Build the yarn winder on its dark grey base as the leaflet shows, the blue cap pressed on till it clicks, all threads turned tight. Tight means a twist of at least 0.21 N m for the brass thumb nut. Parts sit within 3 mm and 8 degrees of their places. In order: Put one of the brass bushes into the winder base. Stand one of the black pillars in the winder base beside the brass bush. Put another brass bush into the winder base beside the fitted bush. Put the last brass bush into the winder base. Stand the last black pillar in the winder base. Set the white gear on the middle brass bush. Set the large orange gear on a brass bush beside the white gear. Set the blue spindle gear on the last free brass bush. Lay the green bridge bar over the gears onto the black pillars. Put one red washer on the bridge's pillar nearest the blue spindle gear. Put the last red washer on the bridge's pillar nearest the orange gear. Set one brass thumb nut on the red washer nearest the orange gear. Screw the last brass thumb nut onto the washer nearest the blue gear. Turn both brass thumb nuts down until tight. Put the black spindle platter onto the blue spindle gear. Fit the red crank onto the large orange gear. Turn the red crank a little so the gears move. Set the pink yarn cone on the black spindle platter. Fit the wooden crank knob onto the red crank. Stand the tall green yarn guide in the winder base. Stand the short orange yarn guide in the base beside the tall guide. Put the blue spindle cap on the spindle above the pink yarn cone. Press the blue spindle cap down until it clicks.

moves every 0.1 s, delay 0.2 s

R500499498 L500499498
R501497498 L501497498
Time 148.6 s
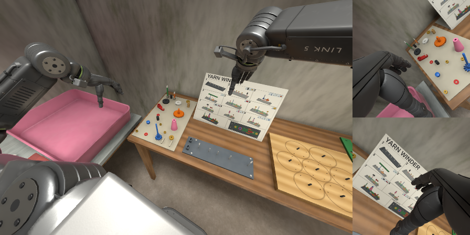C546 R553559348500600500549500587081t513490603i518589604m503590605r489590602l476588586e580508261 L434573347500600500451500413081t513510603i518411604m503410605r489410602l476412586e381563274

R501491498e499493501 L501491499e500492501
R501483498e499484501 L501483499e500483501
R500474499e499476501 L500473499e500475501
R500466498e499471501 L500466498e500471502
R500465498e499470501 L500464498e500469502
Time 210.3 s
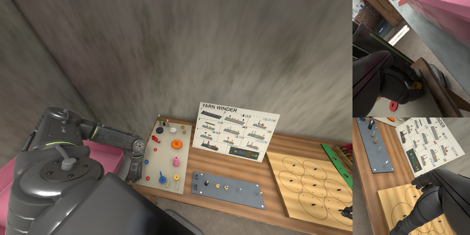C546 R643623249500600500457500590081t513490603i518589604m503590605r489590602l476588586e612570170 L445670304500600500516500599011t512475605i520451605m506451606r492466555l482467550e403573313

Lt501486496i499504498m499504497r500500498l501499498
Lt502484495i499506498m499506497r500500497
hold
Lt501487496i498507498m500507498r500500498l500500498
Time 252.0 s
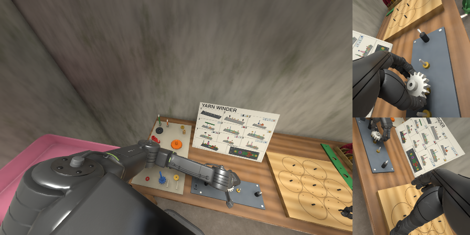C546 R642624249500600500457500590081t513490603i518589604m503590605r489590602l476588586e612570170 L563660290500600500405500468043t513489605i520435606m505431605r492464547l482465542e469612308

L499501500500513500500
L499501499500515500500
L499502499500513500500
L499503499500509500500
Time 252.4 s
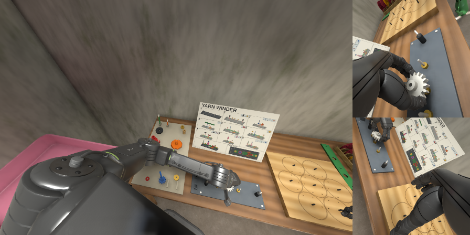C546 R642624249500600500457500590081t513490603i518589604m503590605r489590602l476588586e612570170 L563661290500600500402500478043t513489605i519435605m506432605r492464547l482465542e468610310

L499504500
L499506500
L499506500
L499507500
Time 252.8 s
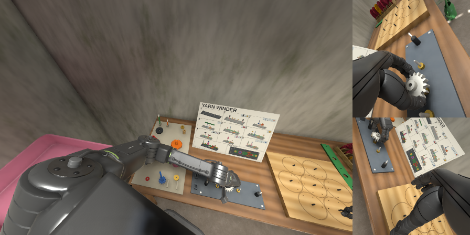C546 R642624249500600500457500590081t513490603i518589604m503590605r489590602l476588586e612570170 L563662290500600500401500486042t513488605i519435606m506433605r492464547l482465542e469609311

L499507500
L499507500
L499507500
L499507500t498485498m499506499
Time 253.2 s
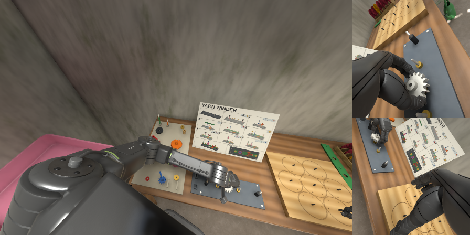C546 R642624249500600500457500590081t513490603i518589604m503590605r489590602l476588586e612570170 L563664290500600500401500486042t514488605i519435606m506433605r492464547l482465542e469610310

L499507500
L499507500
L499507501
L499507501
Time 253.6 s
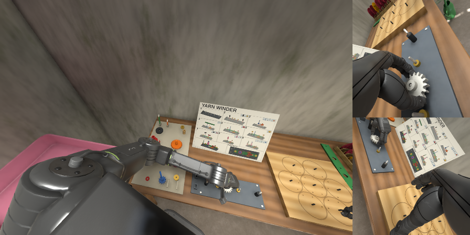C546 R642624249500600500457500590081t513490603i518589604m503590605r489590602l476588586e612570170 L563667290500600500401500486042t513488605i519435606m506433605r492464547l482465542e469611310

hold
hold
hold
L499500500
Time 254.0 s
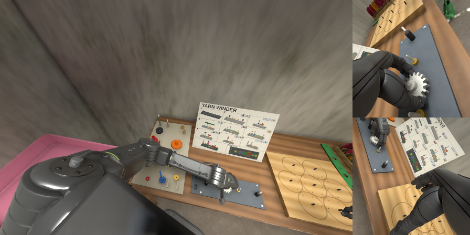C546 R642624249500600500457500590081t513490603i518589604m503590605r489590602l476588586e612570171 L563668290500600500401500486042t513488605i519435606m506433605r492464547l482465542e469611309

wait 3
Lt499487498i501505499
Lt499494500i500502500m500503500
Lt500501500i500499500m500499500
Lt500501500
Lt500501500i500498500m500498500
Lt499502500i500497500m500498500
Lt499504500i499495500m500496500
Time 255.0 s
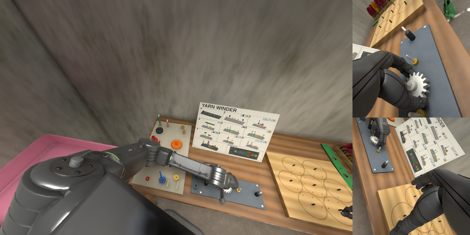C546 R642624249500600500457500590081t513490603i518589604m503590605r489590602l476588586e612570170 L563668290500600500401500486046t514491605i519433605m506431605r492464547l482465542e469611309

Lt499505500i500493500m499496500r500500503l500501503
Lt499503500r500501503
Li501498500m499499500r500502506l501501505
L499498499r500500504l500501502
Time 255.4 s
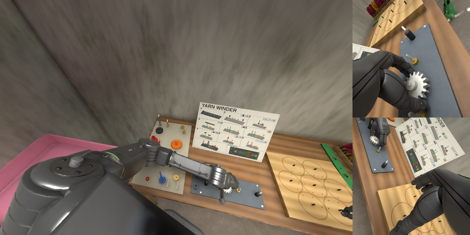C546 R642624249500600500457500590081t513490603i518589604m503590605r489590602l476588586e612570170 L563668290500600500401500486056t513495605i519427606m506427605r492465549l481466545e469611309

L498489500t500499500r500500503l500500501
L497477501t500500499m500501500r500500503l500501503
L487470513t500495500i501506500m500507500
L472471528t500489500i501511500m500512500
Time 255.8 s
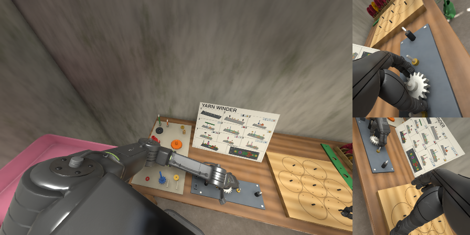C546 R642624249500600500457500590081t513490603i518589604m503590605r489590602l476588586e612570170 L563666290500600500401500486056t513495605i519426606m505427605r492466554l482467547e468611310

L458477542t500488500i500511500m500511500
L450484550t500491500i500505500m500505500e448473528
L447488554t500497500i500504500m500503500
L446490555t500501500
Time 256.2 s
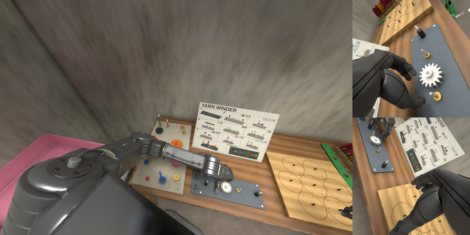C546 R642624249500600500457500590081t513490603i518589604m503590605r489590602l476588586e612570170 L553658300500600501401500486033t513484605i520437606m505438605r492466555l482468550e457605317

L445491555t500495499i499505499m500504499r500500499l501499499
L445492555t500500499i500501500m500501500r499500500l501500500
L445493555t500499500
L445495555m500499500r500500501l500500501
